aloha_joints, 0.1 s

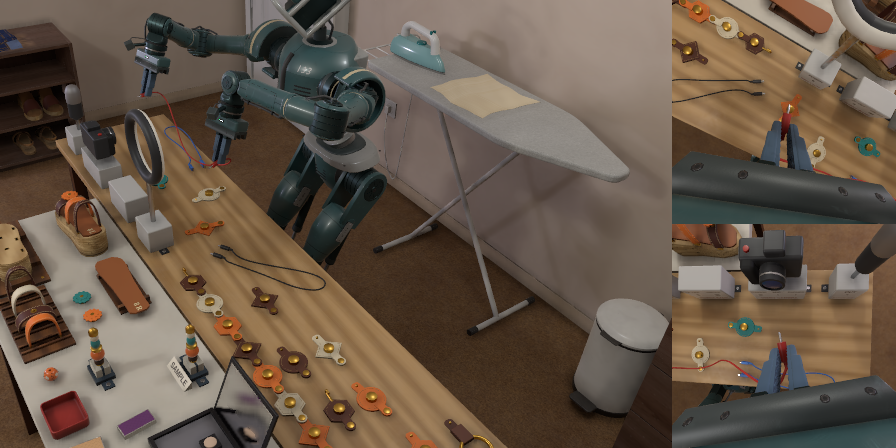R joints 54 66 -29 116 79 -102 25, 448 -332 228, 35 9 -93, 24 -97 0, 10. L joints 112 40 -97 117 -92 89 -89, 446 144 230, 33 9 -94, 26 -97 0, 10. Torso joints 359. Base. Camera 1175 1622 1211, -49 -64 -59, -81 58 5
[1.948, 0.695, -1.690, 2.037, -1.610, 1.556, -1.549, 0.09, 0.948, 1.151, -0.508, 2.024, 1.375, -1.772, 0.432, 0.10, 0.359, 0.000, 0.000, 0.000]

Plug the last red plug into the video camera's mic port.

[1.948, 0.697, -1.690, 2.038, -1.610, 1.556, -1.549, 0.00, 0.950, 1.150, -0.509, 2.025, 1.374, -1.773, 0.434, 0.00, 0.359, 0.000, -0.027, 0.000]
